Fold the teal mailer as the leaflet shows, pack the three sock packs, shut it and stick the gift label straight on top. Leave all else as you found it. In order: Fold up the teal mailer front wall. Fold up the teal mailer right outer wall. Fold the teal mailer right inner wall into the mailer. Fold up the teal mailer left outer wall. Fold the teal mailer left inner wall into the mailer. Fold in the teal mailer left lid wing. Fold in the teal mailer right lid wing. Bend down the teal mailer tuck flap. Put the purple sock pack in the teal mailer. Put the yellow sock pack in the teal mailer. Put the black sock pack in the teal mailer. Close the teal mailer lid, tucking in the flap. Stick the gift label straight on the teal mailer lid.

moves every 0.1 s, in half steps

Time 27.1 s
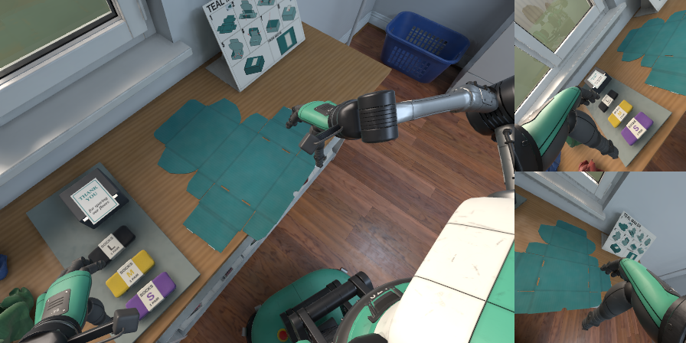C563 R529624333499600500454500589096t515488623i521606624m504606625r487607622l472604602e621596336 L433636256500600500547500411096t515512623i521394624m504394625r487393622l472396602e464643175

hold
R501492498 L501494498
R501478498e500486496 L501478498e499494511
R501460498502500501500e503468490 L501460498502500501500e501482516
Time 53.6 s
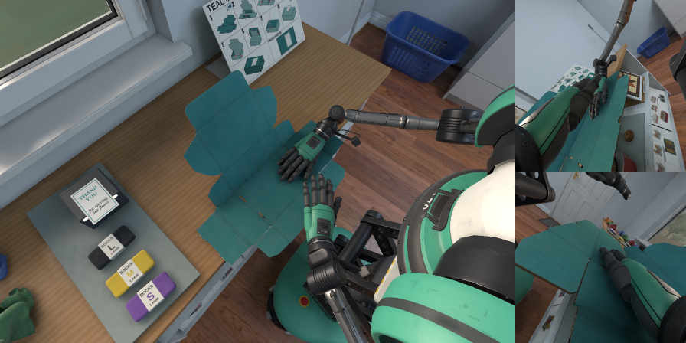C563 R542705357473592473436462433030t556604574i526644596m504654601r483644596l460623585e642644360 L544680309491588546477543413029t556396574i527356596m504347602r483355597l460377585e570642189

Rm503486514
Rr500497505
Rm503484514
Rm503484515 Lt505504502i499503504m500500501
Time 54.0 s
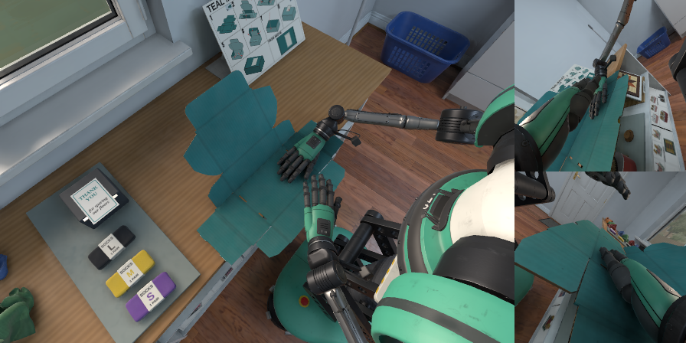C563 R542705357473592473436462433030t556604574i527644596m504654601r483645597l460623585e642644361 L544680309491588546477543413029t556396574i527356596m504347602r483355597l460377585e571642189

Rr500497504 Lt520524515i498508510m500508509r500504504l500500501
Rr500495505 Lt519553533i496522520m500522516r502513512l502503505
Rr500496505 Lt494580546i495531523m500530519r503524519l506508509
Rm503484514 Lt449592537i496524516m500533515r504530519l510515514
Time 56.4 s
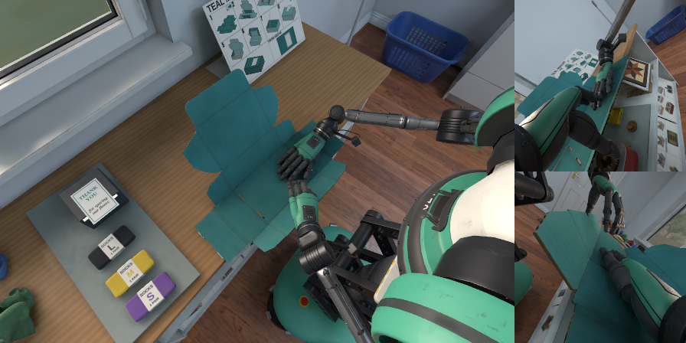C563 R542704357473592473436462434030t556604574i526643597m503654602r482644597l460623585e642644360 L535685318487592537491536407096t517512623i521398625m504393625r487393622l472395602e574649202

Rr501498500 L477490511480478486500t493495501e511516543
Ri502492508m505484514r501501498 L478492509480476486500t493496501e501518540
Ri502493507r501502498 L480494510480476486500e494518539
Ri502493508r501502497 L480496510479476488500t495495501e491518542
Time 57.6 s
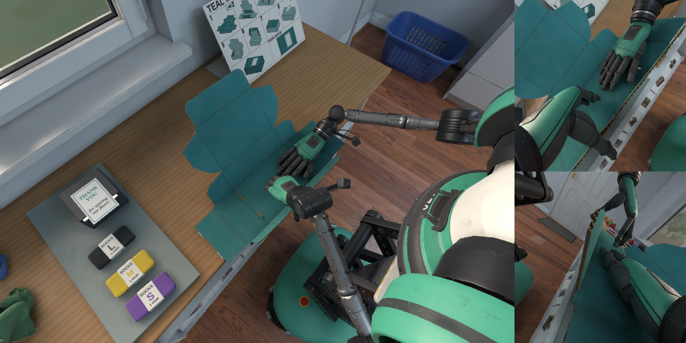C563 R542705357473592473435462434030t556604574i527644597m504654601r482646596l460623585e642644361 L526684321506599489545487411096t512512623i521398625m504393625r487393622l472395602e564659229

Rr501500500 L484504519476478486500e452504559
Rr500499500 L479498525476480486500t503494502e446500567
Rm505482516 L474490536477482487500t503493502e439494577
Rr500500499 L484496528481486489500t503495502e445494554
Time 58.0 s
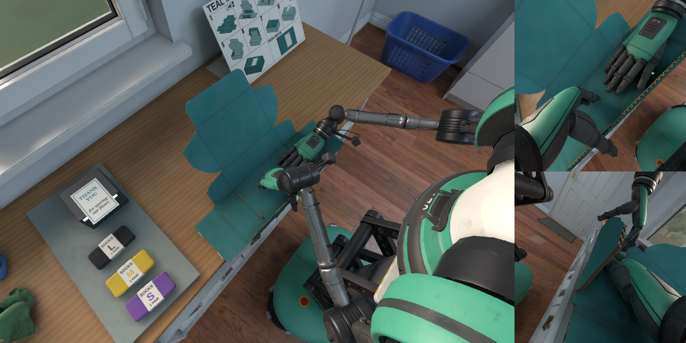C563 R541705357473592473435462434030t556604574i527643597m504654601r482646596l460623585e642644361 L522683326517595475553470421096t515509624i521398625m504393625r487393622l472395602e553659242

Rr500499501 L504510506486492491500t502497501e460496514
Rr500498502 L511522492e475498488
Rm505482517r500499502 L509524491t502497501m500501500e484500483
Ri501492509r500499502 L508526493495498496500t502497501e491502487
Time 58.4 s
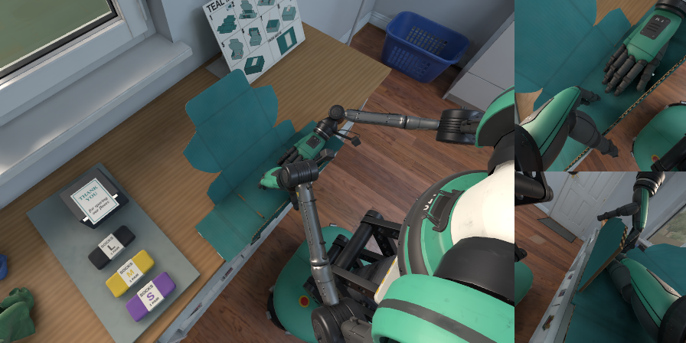C563 R542704357473592473435462434030t556604574i527643597m504654602r482645596l460623585e642644361 L523684325518595473554468422096t515511624i521398625m503391624r487393622l472395602e546658242

L505526494t502498501m501504502e498502495
Rm505483516
Ri501493507m505482516r500499501 Lt501497501m502505503
Ri501492508 Lm502506503
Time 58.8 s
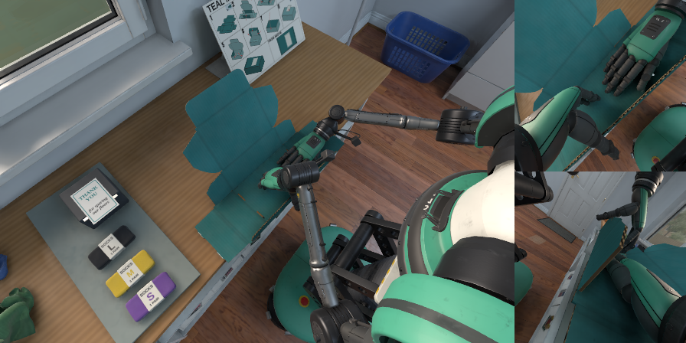C563 R542704357473592473435461434030t556604574i527644597m504654602r482646597l460623585e642644361 L523684325518595474554469422096t516514623i521398625m503391623r487393622l472395602e545659241

R517498506511504487500
R530464516514514485500i501492507r501499501 Lm502507504e490498497
R548456539514516485500i501493507 L505526494t500495501m502507504
R563470559512514488500i500499500m501486511
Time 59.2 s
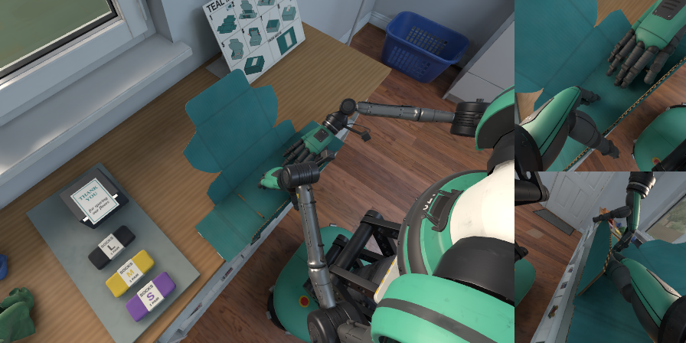C563 R549698362477595480427469439019t556604574i528636605m509640615r483644598l460623585e650640363 L523684326517595475555469422096t516511623i521398625m503392625r487393622l472395602e544658240

R571488569509510491500i499506494m501493505 Lm503507503
R572494572506508492500i499507493m500496502r499500500 Lt499497501
R572496572503506493500i499506494m500500499 Lt499498501
R572496572503506493500m498501498 Lt499499501m503507504
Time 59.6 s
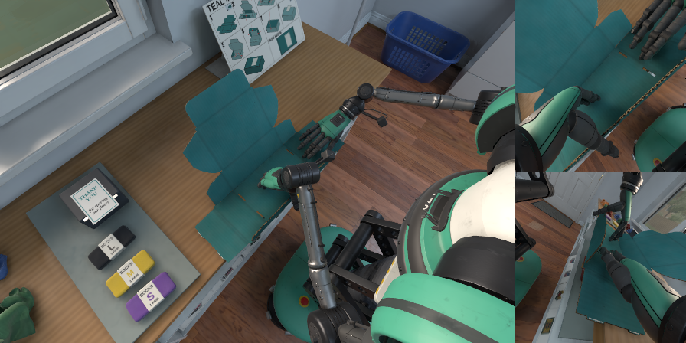C563 R562696375479597484423474441021t556604574i527642598m510637616r482645598l460623585e660631366 L523684326517595475555470422096t516512623i521398625m503393625r487393622l472395602e544658240

R572496572503508493500m498504497
R568494570503510493500m495510492e532458513
R531496570503512493500m496511491 Lm503508503
R477500571503514493500m497510491 Lt500495502
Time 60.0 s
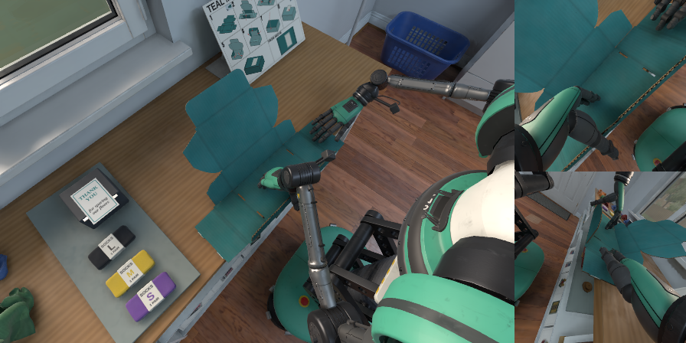C563 R573695392482598488418479447026t556604574i527643597m505648608r482644598l460623585e665625368 L523684326517595475555470422096t515513623i521398625m504392626r487393622l472395602e544659240

R439502573504514495500m499507493
R428502572504512497500 Lt500496501m503508502
R428502572504512497500 Lm503508502
R428504567502512496500m500501499
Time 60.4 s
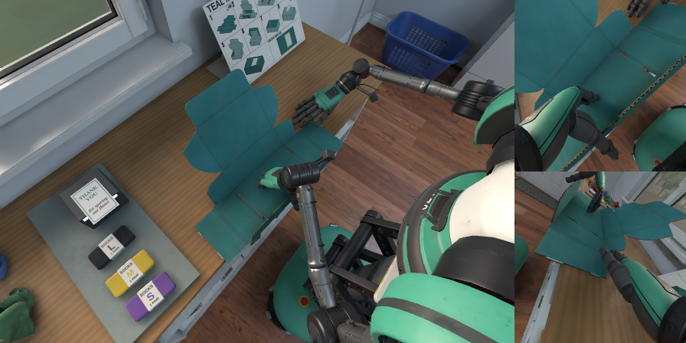C563 R561695404484598491413481454029t556604574i527643597m505653602r482644598l460623585e650631372 L523684326517595475555470422096t515514622i521398625m504393625r487393622l472395602e544659240

R428506534502510496500 Lt500494502
R429506486
R458498449502504501500 Lt501494502m503508502
R498484430502504501500e554492488
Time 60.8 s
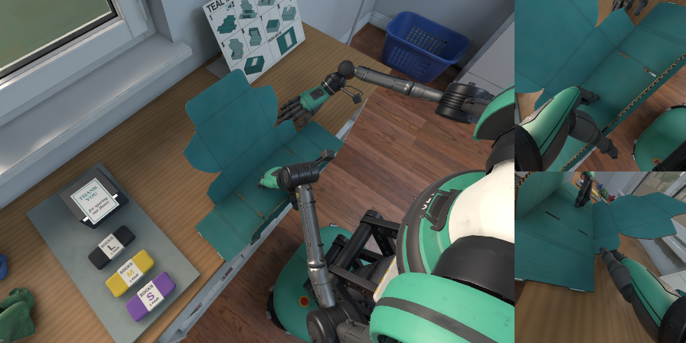C563 R548695402485599492411483458029t556604574i526643597m505653602r482644598l460623585e640634372 L523684326517595475555470422096t514512623i521398625m504394625r487393622l472395602e544659240

R528478427502504501500e580476490 L509526491
R534476423500504500500
R525482425497504501500 Lt500497501
R510488429497506501500i502501499 Lt501499500
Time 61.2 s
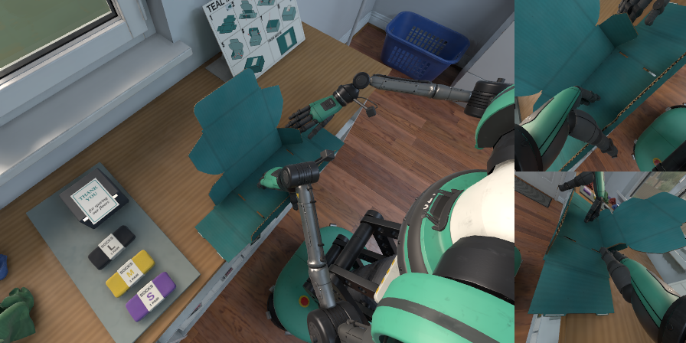C563 R554691389484599494409483461029t556604574i525642598m505653602r482644598l460623585e656629371 L523684326517595475555470422096t514511623i521398625m504393625r487393622l472395602e544658240

R494496433499508502500 Lt501500500m503509503
R486498436500508500500 Lt501501499
R475500437498512499500 Lt503501500
R464500441500516500500
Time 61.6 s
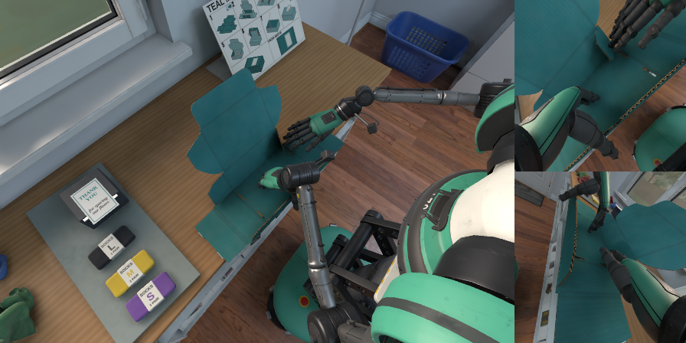C563 R552690376484598494407483468029t556604574i527644596m503653603r482644598l460623585e660628369 L523684326517595475555470422096t515513622i521397625m504394625r487393622l472395602e544658240

R468500460500512500500i499500500 Lt499499500m503508504
R484500483m501501499 Lt501499500
Lt499498500
Lt498498500
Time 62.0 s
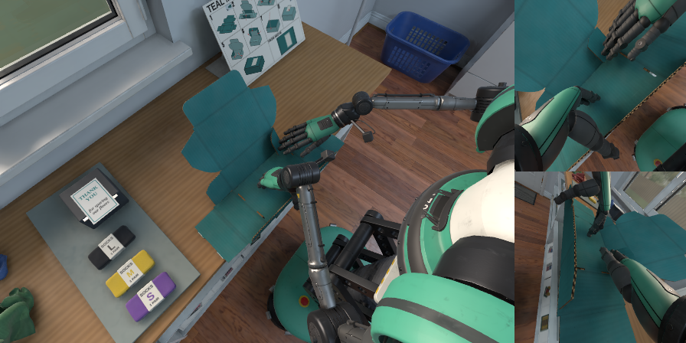C563 R548690370483598495405483473030t556604574i527644596m505654602r482644598l460623585e659630368 L523684326517596476555470422096t517513622i521397625m504394626r487393622l472395602e544658240

Lt498497501
Lt497497501
Lt496495502
R498502504 Lt497494502
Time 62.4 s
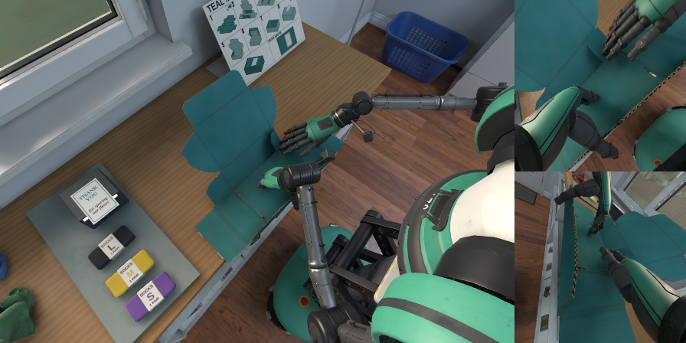C563 R548690370483598495405482473030t556604574i526644596m505654601r482644598l460623585e659630368 L523684326517596475556470422096t515512623i521397625m504393626r487393622l472395602e544658240

hold
R496502503 Lm503508502
hold
hold
hold
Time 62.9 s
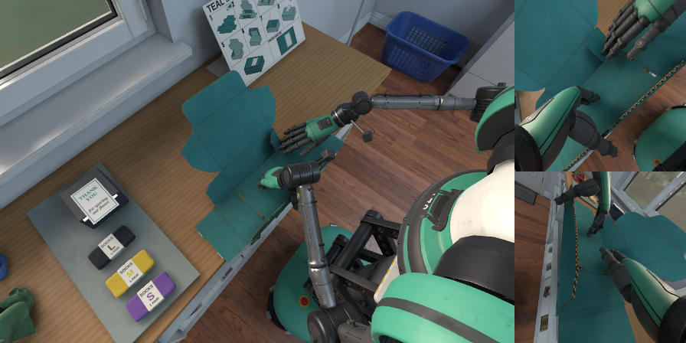C563 R548690370483598495405482473030t556604574i526644596m505654601r482644598l460623585e659630368 L523684326517595475556470423096t514510623i521397625m504393625r487393622l472395602e544658240

Rm499499501
hold
R508502502
R531506506500498500500
R551510509500496500500 Lm503509503
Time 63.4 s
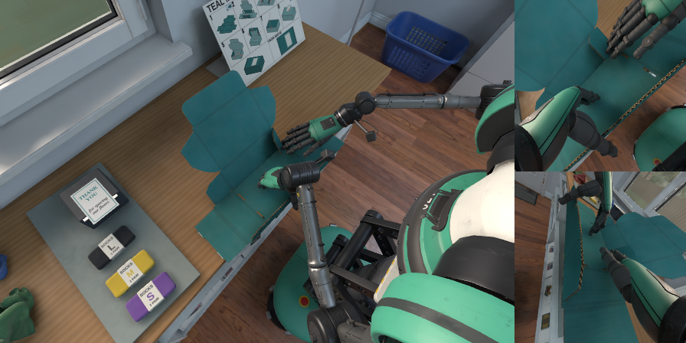C563 R552691371483598495406482472030t556604574i526644596m504653602r482644598l460623585e661628368 L523684326517595475556470423096t514510623i521397625m504393625r487393622l472395602e544658240

R560512509500494500500 Lt499496500
R562510510
R568510515
R577510519499500497500
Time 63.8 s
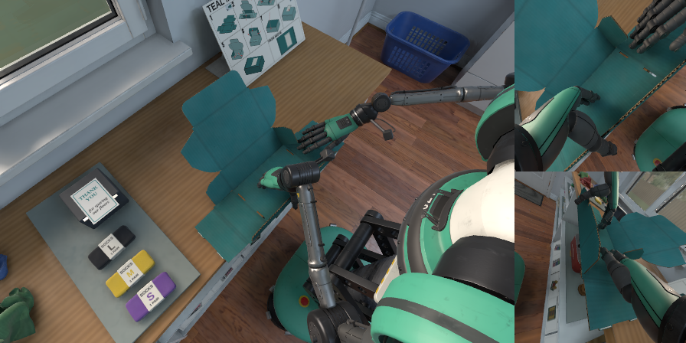C563 R566693374483598495406482470030t556604574i526644596m504653602r482644598l460623585e670618369 L523684326517595475556470422096t515507623i521397625m504394625r487393622l472395602e544658240

R578508522
R575506518 Lt498500499
R574506507498498499500
R574508484e545476462
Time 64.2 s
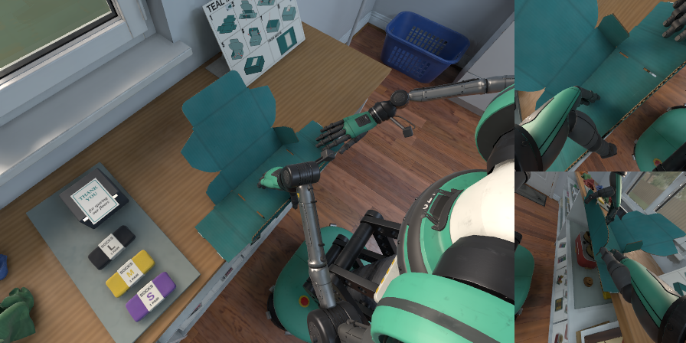C563 R582694377483598495406482470029t556604574i526644596m504653602r482644598l460623585e677606368 L523684326517595475556470422096t515508622i521396625m504394625r487393622l472395602e544658240

R573506455498502499500e558496430 Lt498500500
R570504436e567514397 Lm503508503
R569500429501504498500e562526370
R549502430e545532373
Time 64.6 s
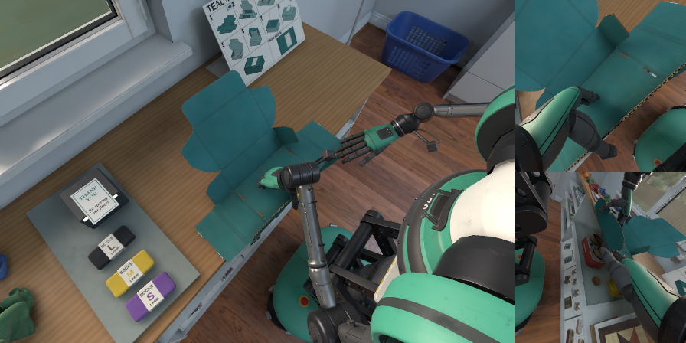C563 R596695365483598495406482472029t556604574i526644596m504653602r482644598l460623585e690608348 L523684326517595475556470422096t514509622i521396625m504394625r487393622l472395602e544658240

R493500430501498498500e514544416 Lm503508503
R446502450498490499500e484556479
R429500499498482499500m502501499e462552542
R434500541500476500500e449538580 Lt499499500
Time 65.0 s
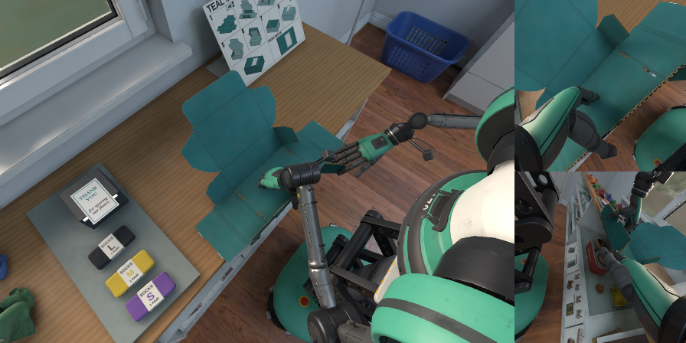C563 R590695356483598494407482467029t556604574i528643597m501652603r482644598l460623585e689618341 L523684326517595475556470422096t514509622i521396625m504393625r487393622l472395602e544658240

R435500562500476500500i499500500m505502498e440534589
R436500560500478500500
R436500545500480500500m501500500
R433498528500480500500
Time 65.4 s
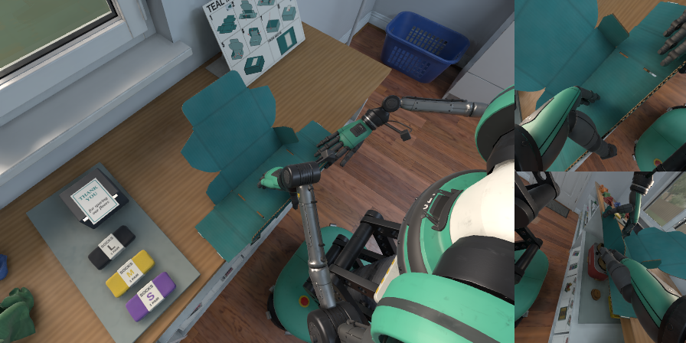C563 R575695367485598491416482449029t556604574i535641599m505654601r482644598l460623585e676625356 L523684326516595475556470422096t514509622i521396625m504394625r487393622l472395602e544659240

R430500513500482500500m499499501
R420498501500484500500i489504497
R408498485501486498500i486505495 Lt501502501
R423500481500492500500i484506495 Lt502504501
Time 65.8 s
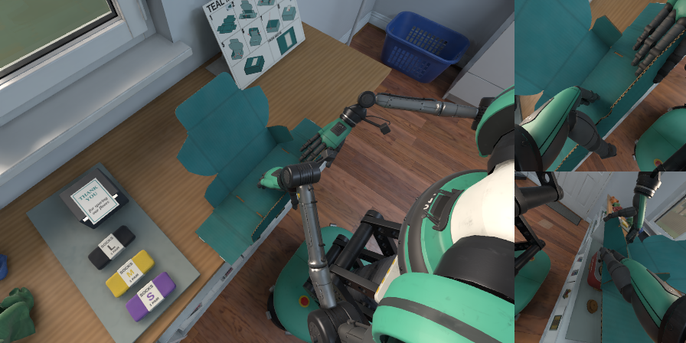C563 R560695365486598488425482436027t556604574i538640600m504653602r482644598l460623585e661634362 L523684326516596475556470423096t514510623i521396625m503393625r487393622l472395602e544659240

R484502506499510502500i484505495
R542506529499526502500i482506494 Lm505509503
R571506545499534502500i482505494m500501500
R577506539496536503500i484502497
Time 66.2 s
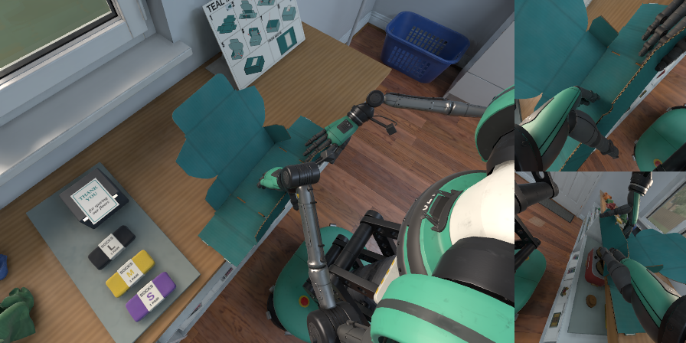C563 R567695369483598489420480444031t556604574i530646593m504653602r482644598l460623585e666631360 L523684326517596476555470422096t515512623i521396625m505393625r487393622l472395602e544659240

R572506512496540503500i486501499 Lm503510503
R568508479497542501500i489501499m501499501
R572508452497542501500i490499501m501498502 Lm501507502
R576506434498540504500i492496505m502498501 Lt499499500
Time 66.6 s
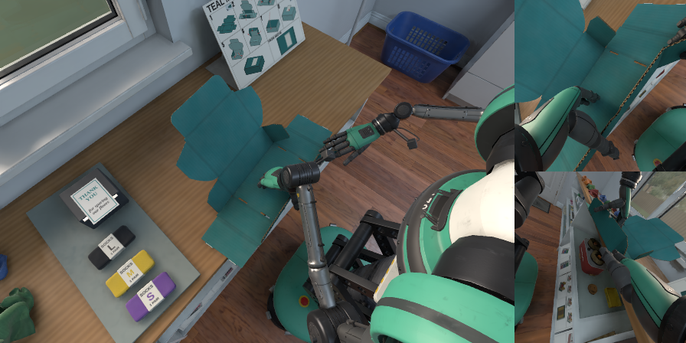C563 R584697365478597493407477470031t556604574i519647592m502653603r482644598l460623585e682623349 L523684326517595475555470422096t516514623i521396625m506395625r487393622l472395602e544659240

R575506423498538504500i493495504m502500499
R562506430499530502500i499497503m504501498 Lm500504503
R535504459500516500500i501498501m505501499 Lt499497501
R511502487i503500499 Lt499497501m499503503
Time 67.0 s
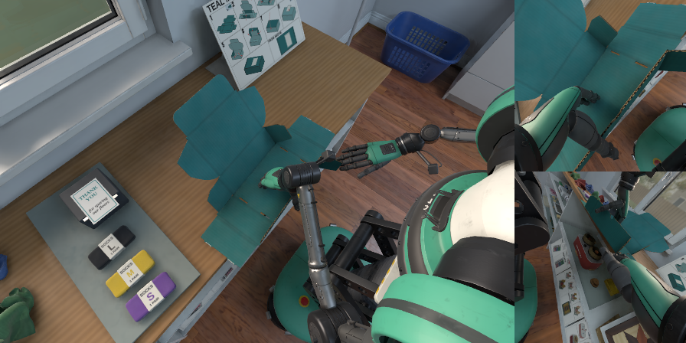C563 R594698354476597497404476487028t556604574i517641600m504653601r482644598l460623585e693616329 L523684326517595475555470422096t515513622i521396625m507397625r487393622l472395602e544659240

Ri506503497m505501500 Lt499497501m499502502
Ri508503496m504499501 Lm498502503
Ri507503496m503499501 Lm498501502
R498500499500500500500i505503496m502500500 Lt500497501m498500502
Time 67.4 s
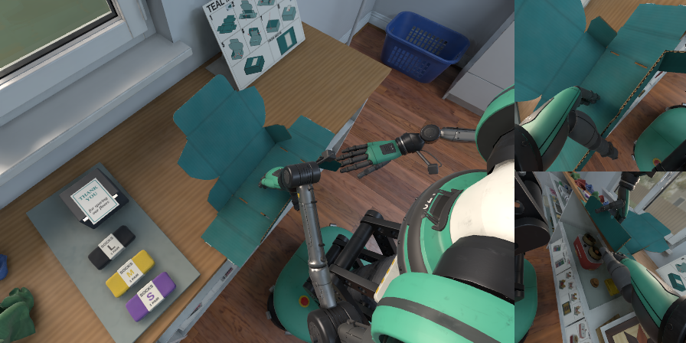C563 R594698354476597497404476487029t556604574i525642599m506653602r482644598l460623585e693616329 L524684326517595475554470422096t514513623i521396625m505397626r487393622l472395602e544659240

Ri502503496m501500500 Lm498499502
L503524490488498492500t501497501m498499502
Lm498498502
Rm500500499 Lm498498502
Ri500502498m499500500 Lm498497501
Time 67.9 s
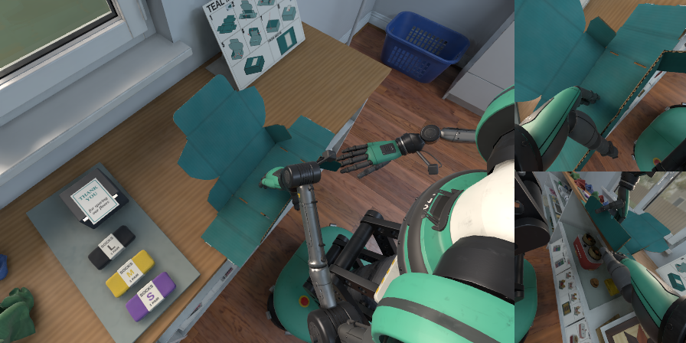C563 R594698354476597497404475487029t556604574i527642599m506653602r482644598l460623585e693616329 L524684326517595475554470421096t515512623i521396625m504396626r487393622l472395602e544659240

Ri500502497 L500526491
Lt501497500m498496501
Ri500502498
Ri500499500 Lm498495501
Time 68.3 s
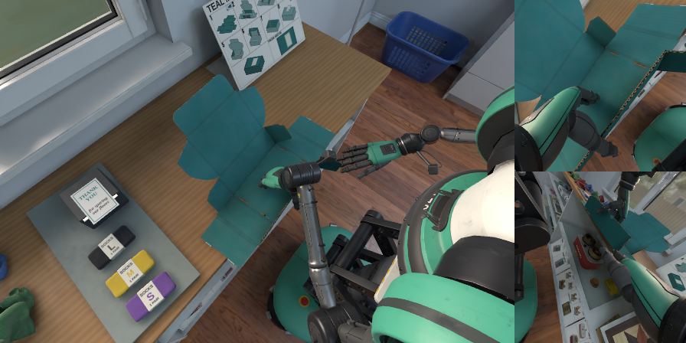C563 R594698354476597497404475487030t556604574i527644596m504653603r482644598l460623585e693616329 L524684326517595475554470421096t515510623i521396625m504396625r487393622l472395602e544659240

Ri500499501 Lt501498500
Rm501501499 Lm498494501
Lm498493501
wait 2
Rm501501499 Lt499499500m497492500
Lm497491500
hold
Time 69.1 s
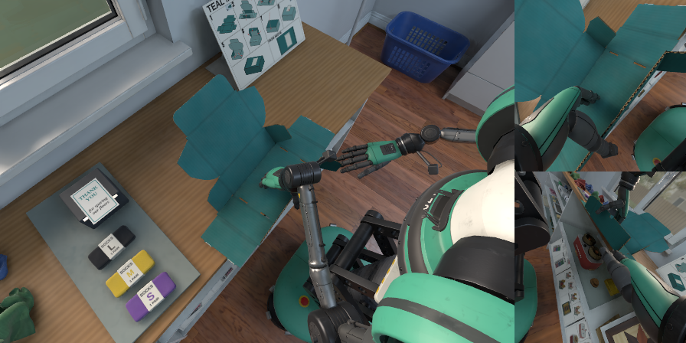C563 R594698354476597497404476487029t556604574i527643597m504653602r482644598l460623585e693616329 L524684326517595475554470421096t516508623i521396625m504396626r487393622l472395602e544659240

Lm498491500
Lm498490500
hold
Lm498489500
hold
Lm498489499
Lm498488499
Rm500501499 Lt499499501
Lm498488499
hold
Rm501501499 L497526492t499498500m498487498
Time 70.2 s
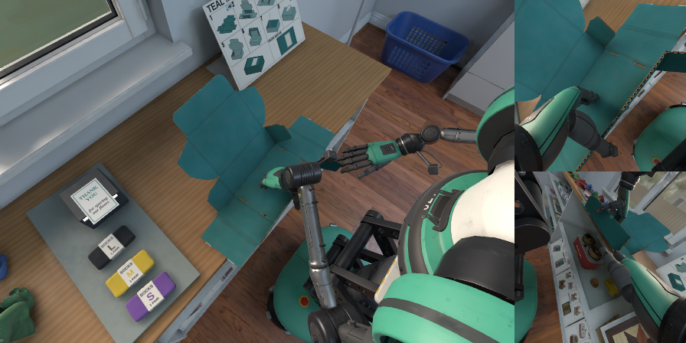C563 R594698354476597497404475487030t556604574i527643597m504654602r482644598l460623585e693616329 L524684326517595475554470421096t516509623i521396625m504395625r487393622l472395602e544659240

Rm501501498
Rm501500499
Lm498487499
hold
Rm502500501
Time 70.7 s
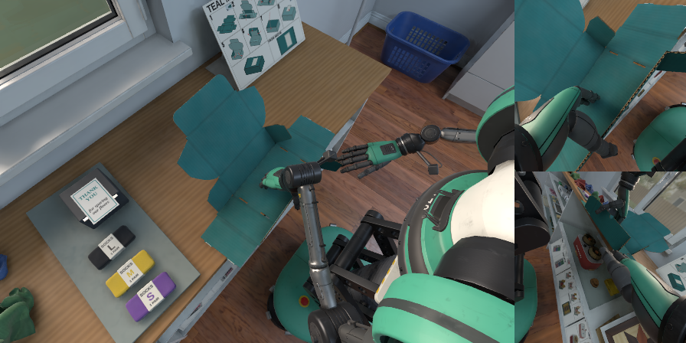C563 R594698354476597497404475487030t556604574i527643597m504654601r482644598l460623585e693616329 L524684325517595475554469421096t515509623i521396625m504394625r487393622l472395602e544659240

hold
hold
Rm501500499 Lm498486498
Rm501500500
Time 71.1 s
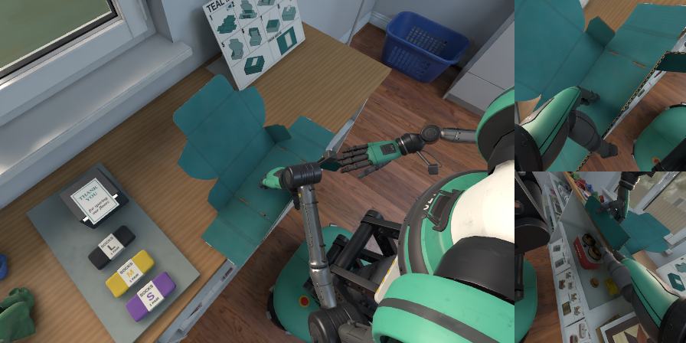C563 R594698354476597497404475487030t556604574i527643597m504654602r482644598l460623585e693616329 L524684325517595475554470421096t516509623i521396625m504394625r487393622l472395602e544659240

Rm501501499
Rm501500500
Rm501500499 Lm498486498
Rm501501498
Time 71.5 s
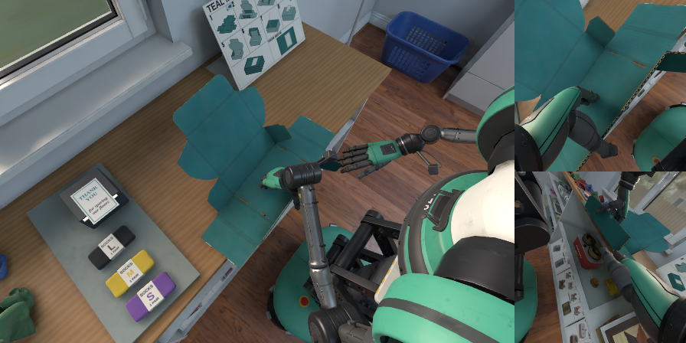C563 R594698354476597497404475487030t556604574i527643597m504654601r482644598l460623585e693616329 L524684325517595475554470422096t516509623i521396625m504394625r487393622l472395602e544659240

Rm501500500 Lm498485498
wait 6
Rm501499501
hold
hold
hold
Lm499484498
hold
hold
Rm501500500
hold
Lm498484498
hold
hold
Lm498484497
Rm501501499
hold
hold
hold
Lm498484496
hold
hold
Lm498484497
hold
hold
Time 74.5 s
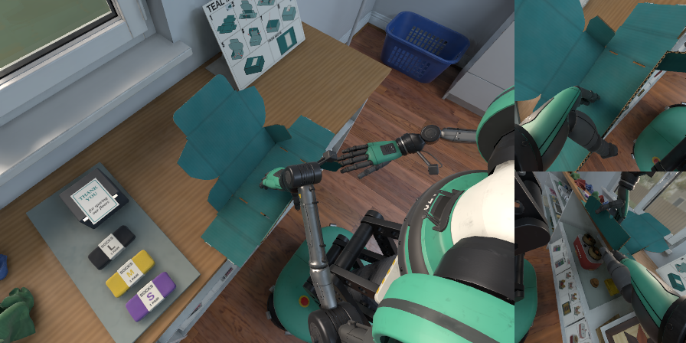C563 R594698354476597497404475487030t556604574i527643597m504653602r482644598l460623585e693616329 L524684325517595475554469422096t515509623i521396625m504394625r487393622l472395602e544659240

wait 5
Lm497484498
hold
Rm501500500
Rm501500500
Rm501500500 Lm498484498
Rm501500500
Rm501500500
Rm500501500
hold
hold
Rm500501498
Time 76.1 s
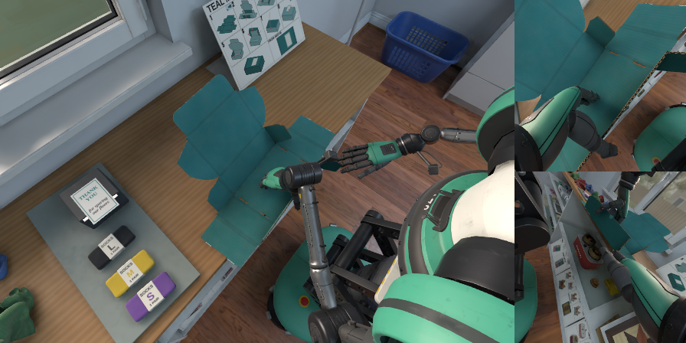C563 R594698354476597497404475487030t556604574i527643597m504654602r482644598l460623585e693616329 L524684325517595475554470421096t515509623i521396625m504394626r487393622l472395602e544659240

Rm501501499 Lm498484497
Rm501501498
Rm501500500
Rm501497503
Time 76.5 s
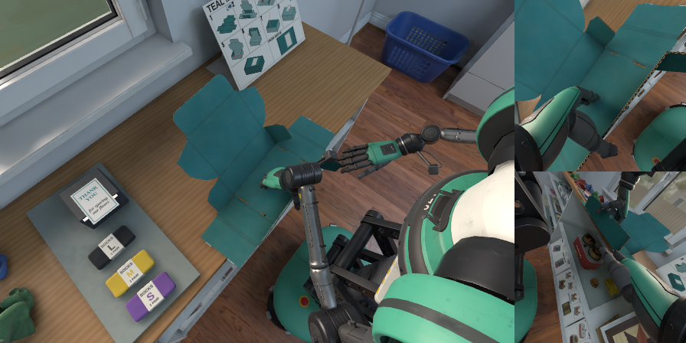C563 R594698354476597497404475487029t556604574i527643597m504653603r482644598l460623585e693616329 L524684325517595475554470421096t515509623i521396625m504394625r487393622l472395602e544659240

Rm501500499
Rm501502497
Rm501503495
Rm501504494
Rm502504494 Lm498483497
Rm502504493 Lt500499501
Rm502504493
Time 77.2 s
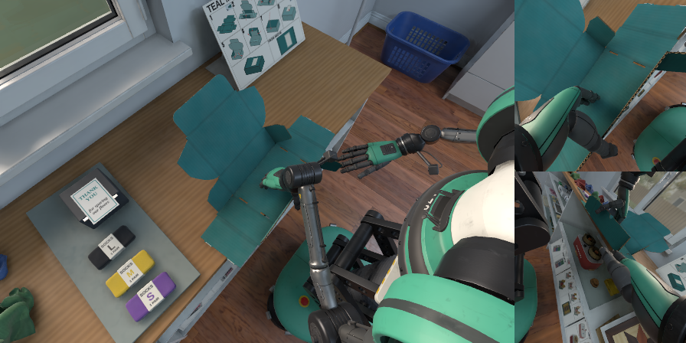C563 R594698354476597497404475487028t556604574i527643597m505651605r482644598l460623585e693616329 L524684325517595475554470422096t515509623i521396625m504394625r487393622l472395602e544659240

Rm501504492
Rm501504491 Lt500498500m498483496
Rm501504492
Rm501503493
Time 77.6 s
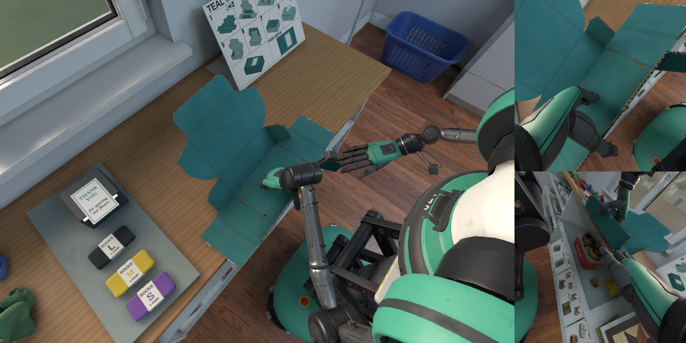C563 R594698354476597497404475487030t556604574i527643597m505654599r482644598l460623585e693616329 L524684325517595475554470422096t516509623i521396625m504394625r487393622l472395602e544659240

hold
Rm500501498
Rm500501500
Rm500500502
